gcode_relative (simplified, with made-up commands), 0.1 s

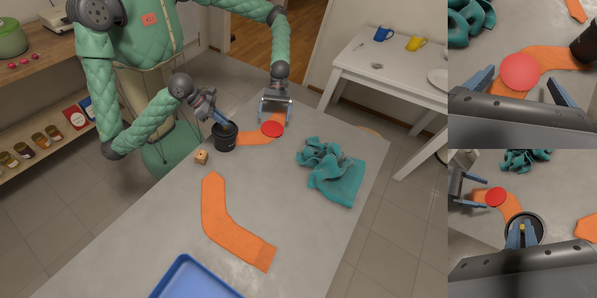R 671 -182 134, 64 35 -69, 48 -88 1, 11. L 776 38 46, 35 -66 -66, -89 -46 0, 110. Camera 1041 -668 729, -38 49 -78, 79 61 0

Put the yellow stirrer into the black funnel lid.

T1 G91 G1 X-0.1 Y-0.7 Z-7.1 A0.0 B0.0 C0.0 S0.3
